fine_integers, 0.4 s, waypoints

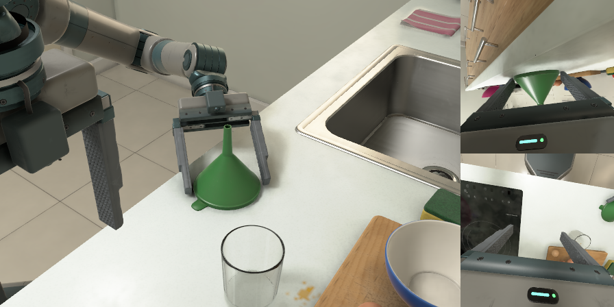R 601 -55 1124, 0 0 -100, 0 100 0, 128. L 509 322 916, 68 -61 -41, 67 74 0, 123. Camera 892 -192 1446, -48 65 -59, 80 60 1
60066,-5543,112395,-2,-31392,30,12800,50937,32204,91625,7275,18840,-4711,12264

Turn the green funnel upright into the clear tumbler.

60075,-5523,112400,-2,-31404,15,12800,50954,32173,91338,6219,16209,-5410,12264
